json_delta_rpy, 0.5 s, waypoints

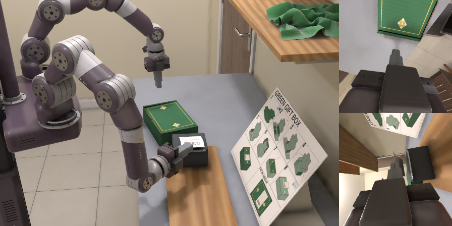R 434 -353 992, 91 42 -1, 0 -1 -100, 0. L 519 107 1008, 3 -1 -100, -100 6 -3, 0. Base. Camera -74 -1398 1768, 34 80 -49, 92 -40 -2

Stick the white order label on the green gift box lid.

{"right": {"position": {"x": 38.2, "y": 80.2, "z": 34.4}, "rotation": {"roll": 0.4, "pitch": -0.3, "yaw": -18.1}}, "left": {"position": {"x": -0.7, "y": 1.1, "z": 0.2}}, "base": {"forward": 0.0, "left": -0.1, "turn_left": 0.0}}
